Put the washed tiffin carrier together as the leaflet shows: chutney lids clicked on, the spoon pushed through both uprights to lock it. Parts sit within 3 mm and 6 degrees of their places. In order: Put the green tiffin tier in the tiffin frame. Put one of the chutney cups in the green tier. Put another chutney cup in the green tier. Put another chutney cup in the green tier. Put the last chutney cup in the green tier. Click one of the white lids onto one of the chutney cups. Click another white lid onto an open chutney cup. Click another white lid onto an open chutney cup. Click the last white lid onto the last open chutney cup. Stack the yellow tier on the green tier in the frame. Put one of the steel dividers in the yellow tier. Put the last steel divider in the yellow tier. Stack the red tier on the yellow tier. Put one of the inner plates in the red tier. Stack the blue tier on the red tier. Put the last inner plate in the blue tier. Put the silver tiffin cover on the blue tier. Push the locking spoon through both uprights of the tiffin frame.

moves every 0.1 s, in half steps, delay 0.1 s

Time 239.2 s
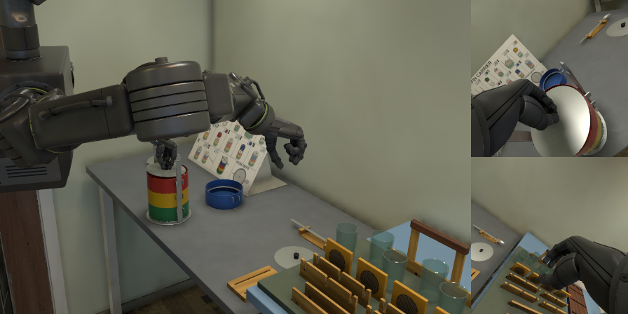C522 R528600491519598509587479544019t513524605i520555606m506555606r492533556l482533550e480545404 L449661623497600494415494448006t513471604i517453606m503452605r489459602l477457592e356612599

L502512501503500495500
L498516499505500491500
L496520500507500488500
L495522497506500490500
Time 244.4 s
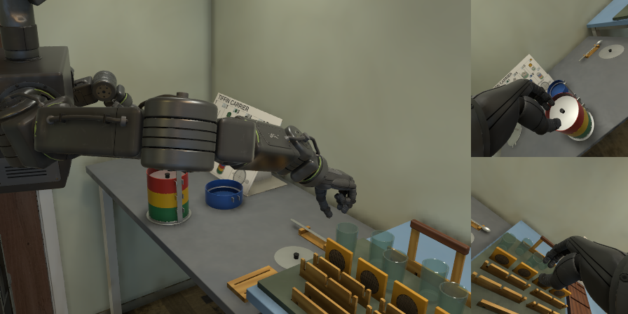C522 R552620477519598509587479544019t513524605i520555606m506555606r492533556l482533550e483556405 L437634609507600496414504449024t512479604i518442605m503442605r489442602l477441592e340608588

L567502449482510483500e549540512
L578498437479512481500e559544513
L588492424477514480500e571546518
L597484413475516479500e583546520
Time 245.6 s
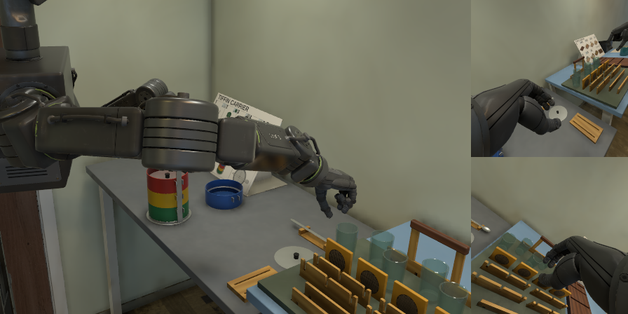C522 R552620477519598509587479544019t513524605i520555606m506555606r492533556l482533550e483556404 L484621558525585454404518479024t512479604i518442605m503442605r489442602l477441592e385625599

L539448377501534491500e624448530
L527458389506530494500e617434529
L519468403511526497500e608420528
L513480422516522500500e598408527
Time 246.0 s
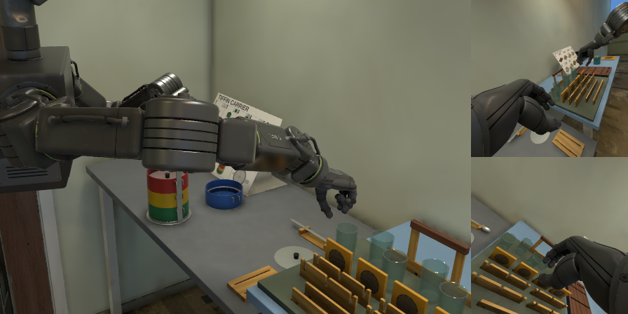C522 R552620477519598509587479544019t513524605i520555606m506555606r492533556l482533550e483556404 L491613537519585451402521499024t512479604i518442605m503442605r489442602l477441592e408617604

L510490443522518501500e587398525
L508498463524512502500e572392523
L507504483526506503500e561386519
L509508505528500504500e546388517
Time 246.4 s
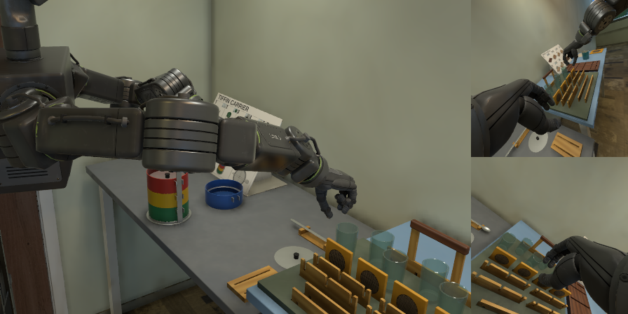C522 R553620477519598509587479544019t513524605i520555606m506555606r492533556l482533550e483556404 L493612527514591461403520511024t512479604i518442605m503442605r489442602l477441592e424600608

L512508523529496503500e533388515
L513506538527490502500e522392510
L515504550525486501500e511396509
L513502561524484502500e503408506
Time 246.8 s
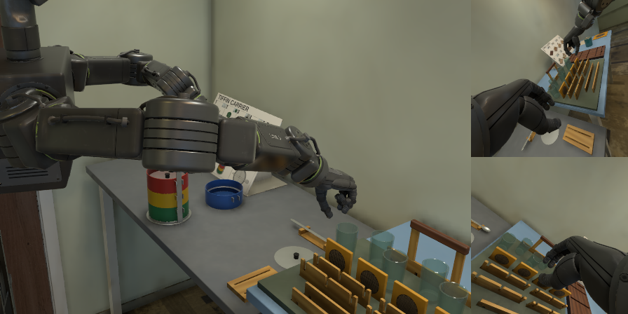C522 R552620477519598509587479544019t513524605i520555606m506555606r492533556l482533550e483556404 L495614532514596477402516510024t512479604i518442605m503442605r489442602l477441592e430581611

L513500565522484501500e495414504
L512496567521482500500e491424504
L511492564517482498500e486430504
L509490561515482497500e488444500
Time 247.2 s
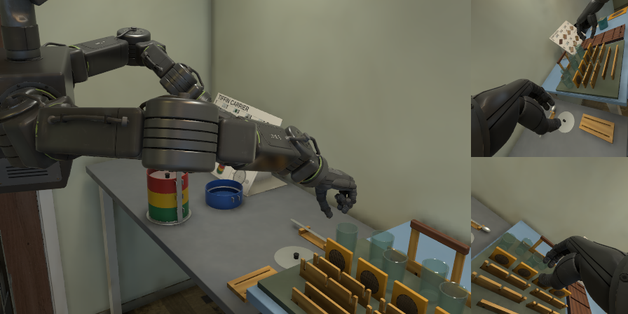C522 R552620477519598509587479544019t513524605i520555606m506555606r492533556l482533550e483556404 L498614543515598491401515502024t512479604i518442605m503442605r489442602l477441592e429566612

L506488554513484498500e489452498
L503490546510486499500e488460500
L502492536508490498500e491470499
L501494526e495482497
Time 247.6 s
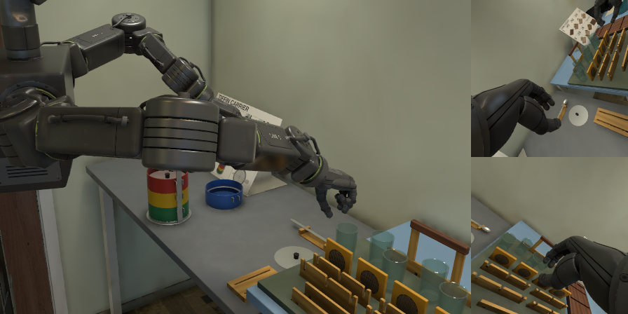C522 R552620477519598509587479544019t513524605i520555606m506555606r492533556l482533550e483556404 L500612553517599499402516494024t512479604i518442605m503442605r489442602l477441592e427556613

L499496513503496499500e499488497
L499498506
hold
hold
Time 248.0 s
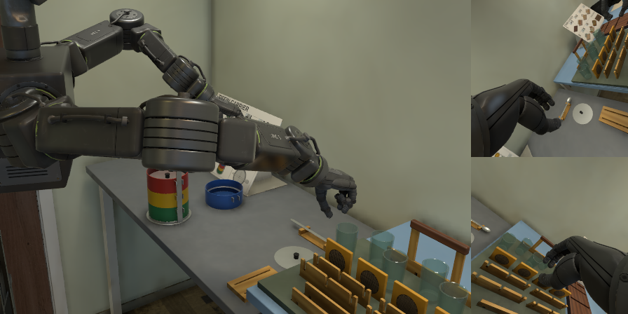C522 R552620477519598509587479544019t513524605i520555606m506555606r492533556l482533550e483556404 L500612556517599501402517492024t512479604i518442605m503442605r489442602l477441592e425554613

hold
L494514518501490498500t500502500i500498500m500498500r500498500l500498500
L494530538501480498500
L493550560501468498500l500498500
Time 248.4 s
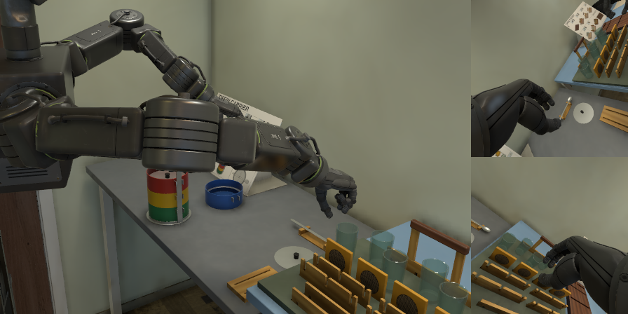C522 R552620477519598509587479544019t513524605i520555606m506555606r492533556l482533550e483556404 L500613557517598502402518489026t512480604i518441605m503441605r489441602l477440592e425554613

L492562574503462499500
L491570583503458499500
L491570583503456499500e497536505
L491570583502454497500e497534505
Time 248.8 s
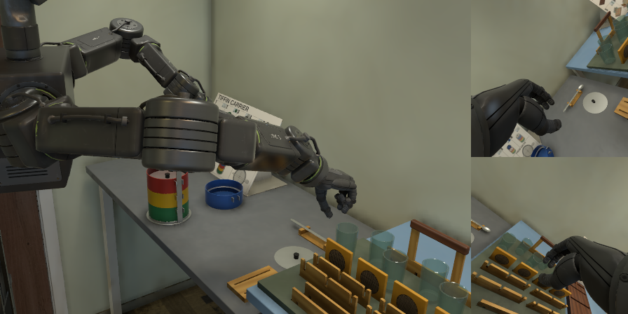C522 R552620477519598509587479544019t513524605i520555606m506555606r492533556l482533550e483556404 L499624570517598507407518467028t512481604i518440605m503440605r489440602l477439592e423561615

L491570583504454498500e504532500
L491570583504456498500e504534500
L491570583504456498500e508534498
L491570583502456497500e510532494
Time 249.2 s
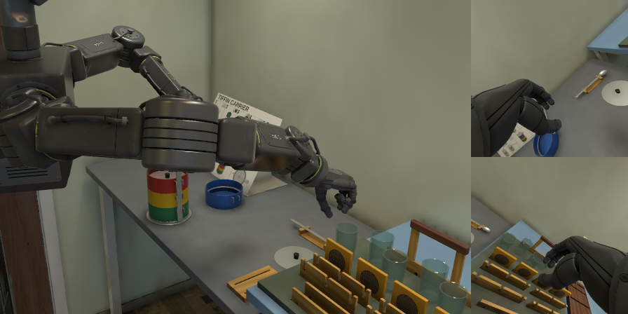C522 R552620477519598509587479544019t513524605i520555606m506555606r492533556l482533550e483556404 L498637585515598512420520444028t512481604i518440605m503440605r489440602l477439592e423566616

L492570586504456498500
L492570586503456499500
L493570584503454499500
L493570584502454497500
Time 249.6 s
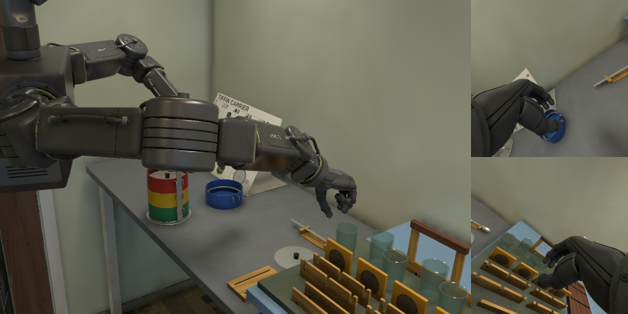C522 R552620477519598509587479544019t513524605i520555606m506555606r492533556l482533550e483556404 L497649601512598517438521425028t512481604i518440605m503440605r489440602l477439592e424572615

L493570584504454498500
L493570584504456498500e524540482
L491570583504456498500e529540478
L492568581502456497500e531540474
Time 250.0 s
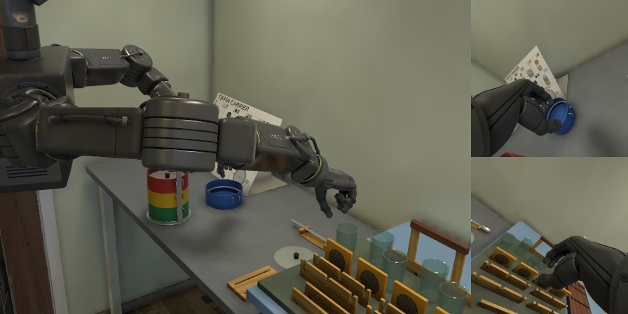C522 R552620477519598509587479544019t513524605i520555606m506555606r492533556l482533550e483556404 L496662616508597521461523411028t512481604i518440605m503440605r489440602l477439592e427580613

L494566578502456497500
L495564564501462498500
L496562551501470498500
L496562530501482498500
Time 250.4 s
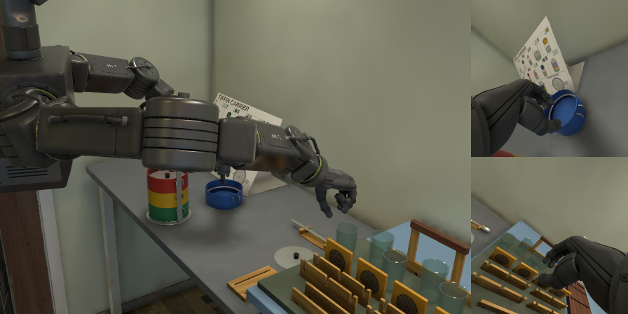C522 R552620477519598509587479544019t513524605i520555606m506555606r492533556l482533550e483556404 L495674629503597524485524404028t512481604i518440605m503440605r489440602l477439592e432587608

L497558517
L497540505
hold
hold
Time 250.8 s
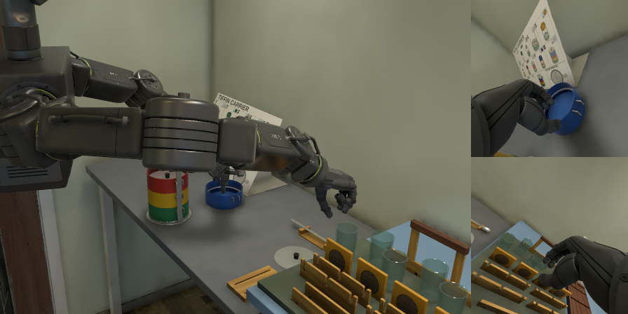C522 R552620477519598509587479544019t513524605i520555606m506555606r492533556l482533550e483556404 L494683633502597524490524403028t512481604i518440605m503440605r489440602l477439592e435595604

hold
L500516500
L500534500
L501544498
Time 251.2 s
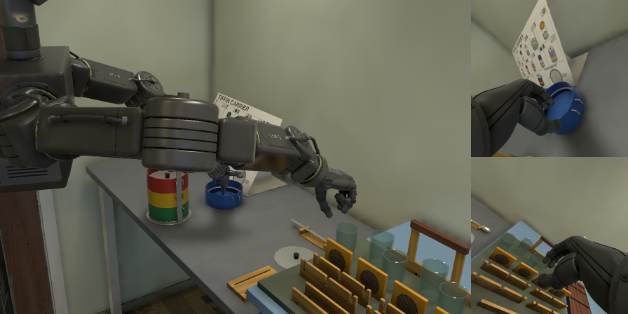C522 R552620477519598509587479544019t513524605i520555606m506555606r492533556l482533550e483556404 L494685633503597524490524404028t512481604i518440605m503440605r489440602l477439592e435596603

L499542497
L499536497
L498530499
L497518498
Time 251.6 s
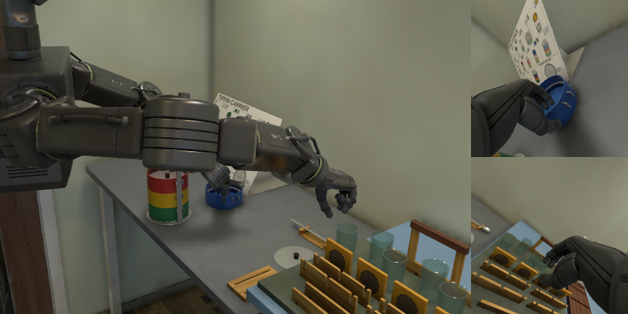C522 R552620477519598509587479544019t513524605i520555606m506555606r492533556l482533550e483556404 L495693633503597524490524403028t512481604i518440605m503440605r489440602l477439592e437602598

Le511506488
hold
L497498501
L497498501500498500500
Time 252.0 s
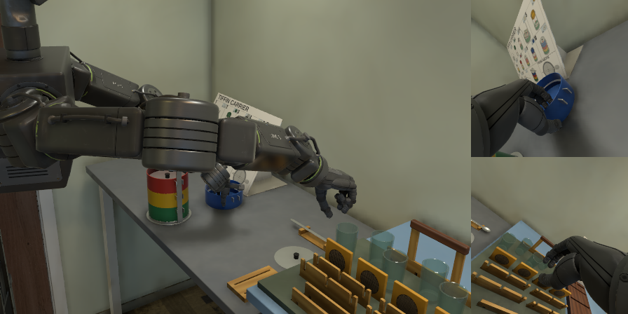C522 R552620477519598509587479544019t513524605i520555606m506555606r492533556l482533550e483556404 L495695633503597524490524404028t512481604i518440605m503440605r489440602l477439592e438604596

hold
L498498499
hold
Lt501497500i500503500m500503500r500503500l500503500
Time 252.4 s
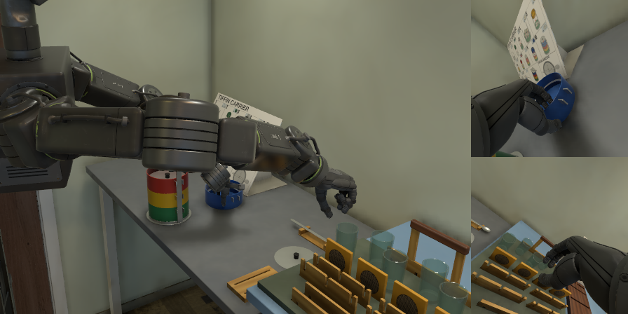C522 R552620477519598509587479544019t513524605i520555606m506555606r492533556l482533550e483556404 L495695633502597524491524403028t512481604i518440605m503440605r489440602l477439592e438604596

Lt501495500i500505500m500505500r500506500l500505500
Lm500505500l500505500
Lt500496500i500505500m500505500r500506500l500505500
Lt500496500i500505500m500505500r500506500l500505500
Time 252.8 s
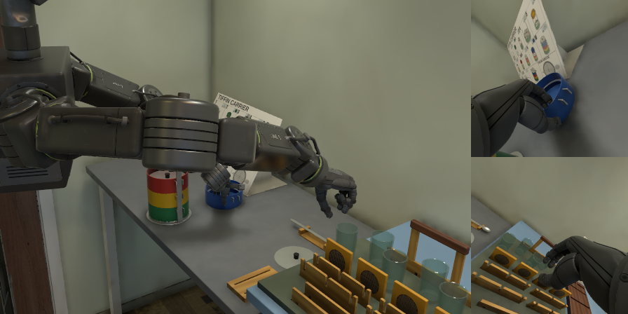C522 R552620477519598509587479544019t513524605i520555606m506555606r492533556l482533550e483556404 L495695633502597524491524403019t513477604i518445605m503445605r489445602l477443592e438604596

Li500505500m500505500r500506500l500505500
Lt500496500i500505500m500505500r500506500
Lt500496500i500505500m500505500r500506500l500499500
Lt500496500i500505500m500505500r500506500
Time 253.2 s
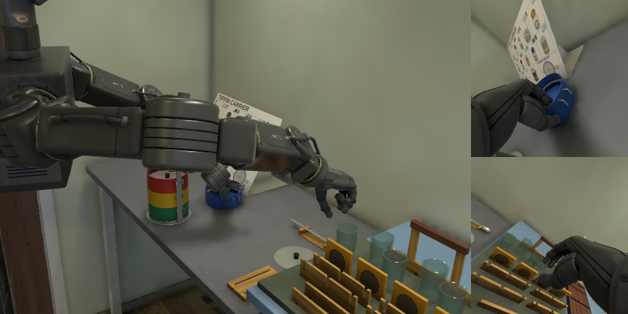C522 R552620477519598509587479544019t513524605i520555606m506555606r492533556l482533550e483556404 L495695633502597524491524403009t513473604i518451605m503451605r489452603l477448592e438604596

Lt500496500i500506500m500505500
Lt500496500i500506500m500505500
Lt500496500r500501499
Lt500499500i500503499m500501500r500502499l500501500
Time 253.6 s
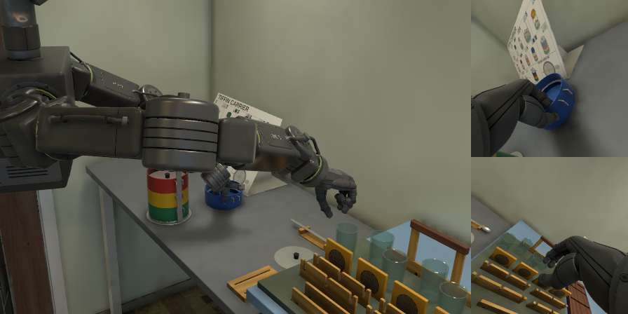C522 R552620477519598509587479544019t513524605i520555606m506555606r492533556l482533550e483556404 L495695633502597524491524403000t513469605i518455606m503457606r489456603l476446592e438604596

Lt501485494i499509496m500503498r501503499
Lt503472486i498515493m501506496r501504498l501502500
Lt505463477i498518490m501509494r501505498l501503499
L498494499t505464478m501507495
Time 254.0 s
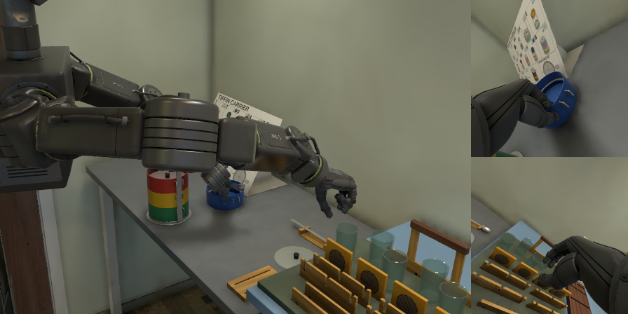C522 R552620477519598509587479544019t513524605i520555606m506555606r492533556l482533550e483556404 L495695633502597524491524403000t513468604i518458605m504459604r489457602l477447592e438604596

L500466493i498520489m500509495
L500436484500502500500t504467480i498522489r501505498
L502408464500508500500
L505394447502516501500i498523488e485426547
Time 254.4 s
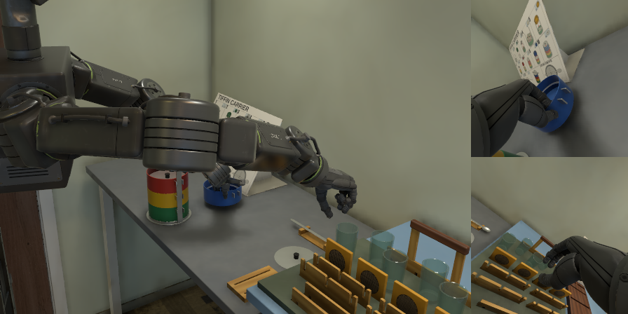C522 R553620477519598509587479544019t513524605i520555606m506555606r492533556l482533550e483556404 L495688631503597524490524403000t514466603i517457606m504459604r490459602l477449591e437600599

L509388433503520499500e486426540
L510386427503520499500e489430531
L510384423500520500500e493432524
L512384424500520500500e514412508
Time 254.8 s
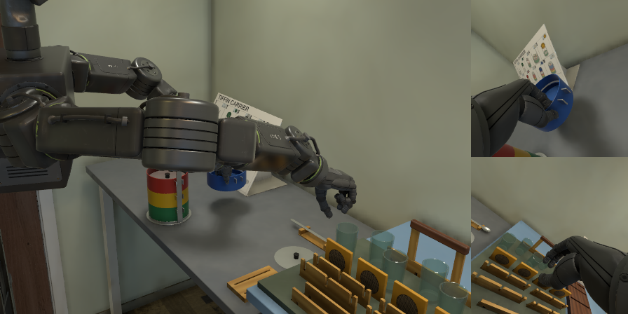C522 R552620477519598509587479544019t513524605i520555606m506555606r492533556l482533550e483556404 L497669620506597525479525405000t514466604i518457606m503460604r490459602l477449591e434587607

L512384424502520501500e528390495
L511384425502520501500e537382480
L508384426502518501500e532380472
L508384426502518501500e526384467
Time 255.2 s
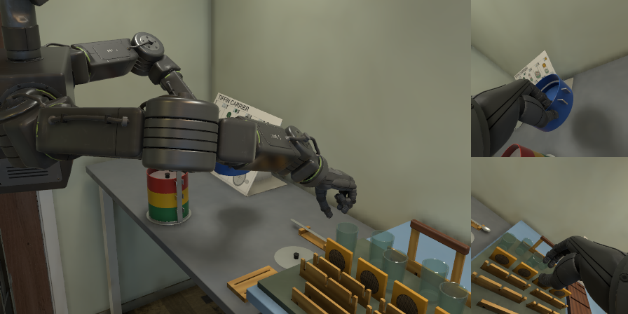C522 R552620477518598509587479544019t513524605i520555606m506555606r492533556l482533550e483556404 L500649607510597524468526409000t514466604i518457606m503460604r490459602l477449591e436570608

L508384426502518501500e519390463
L509382424502518501500e510398462
L509384424502518501500e504404461
L509384424502520501500e498408460
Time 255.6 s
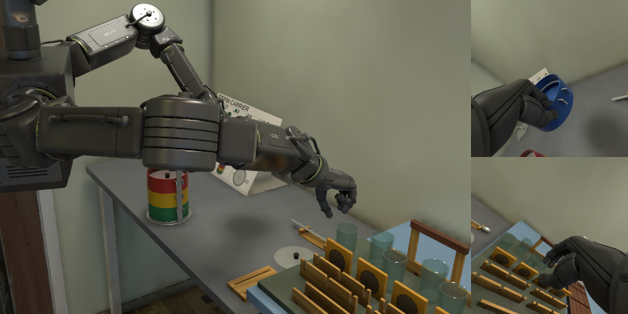C522 R552620477519598509587479544019t513524605i520555606m506555606r492533556l482533550e483556404 L502630594513597523458526413000t514466604i518457606m503460604r490459602l477449591e439550603

L509384424502520501500t502467480r500503499e495406453
L509384424502520501500e490402446
L509384424502520501500e487400435
L509384424502520501500e479410440
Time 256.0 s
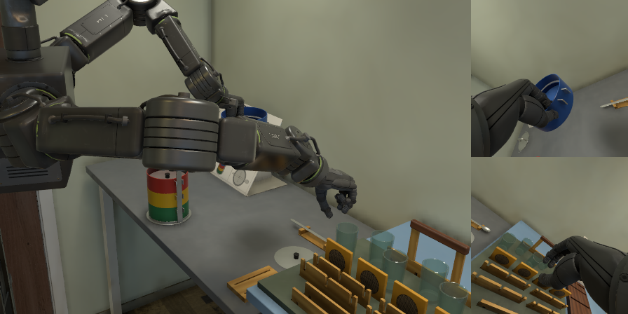C522 R552620477519598509587479544019t513524605i520555606m506555606r492533556l482533550e483556404 L504610581515596522448527419000t514466604i518457606m503460604r489459602l477449591e438534595

L508386426502518501500e475424447
L508390431501518498500e472430445
L507410444501514498500e477444452
L505434459500512500500e483462465
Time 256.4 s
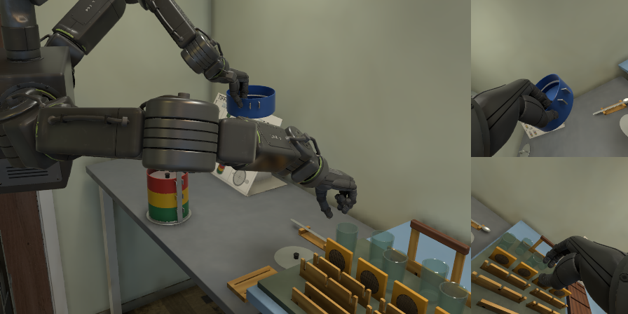C522 R552620477519598509587479544019t513524605i520555606m506555606r492533556l482533550e483556404 L506591568518596521439527426000t514466604i518457606m503460604r489459602l477450591e433519585

L501464478
L501482491
hold
L496498502501500498500
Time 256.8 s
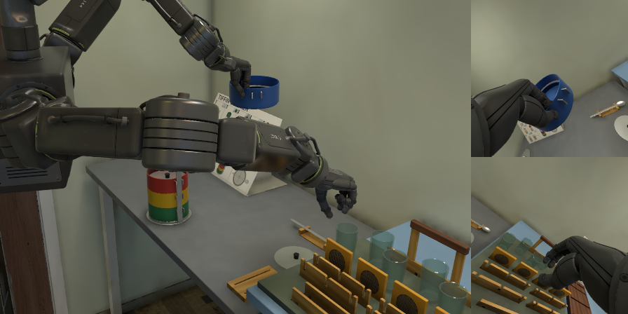C522 R553620477519598509587479544019t513524605i520555606m506555606r492533556l482533550e483556404 L507584564518596520436526428000t514466604i518457606m503460604r489459602l477450591e431514581

hold
hold
hold
B499500506
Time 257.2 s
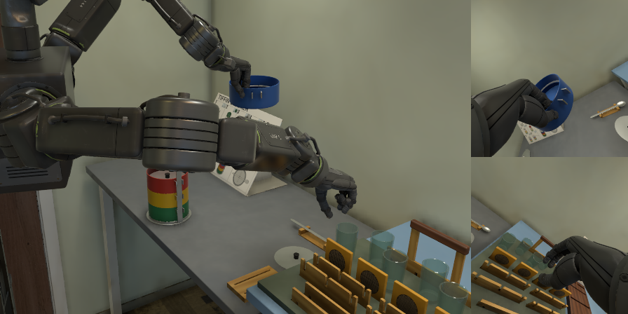C522 R552620477519598509587479544019t513524605i520555606m506555606r492533556l482533550e483556404 L507584564518596520436527428000t514466604i518457606m503460604r489459602l477450591e431514581

Lt501467480r501504498 B498500517
B496500530
B495500541
L494496503 B493500551
